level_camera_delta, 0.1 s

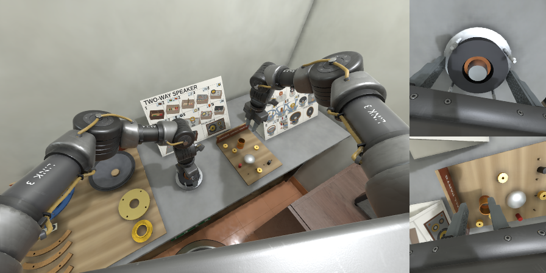R 229 631 554, 0 100 1, 50 0 -86, 36. L -74 725 343, 0 100 1, 54 1 -84, 109. Base. Camera 763, 0 79 61, 100 0 0

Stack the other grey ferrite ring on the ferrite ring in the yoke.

R500500500 L500499500500500500501 B500500500
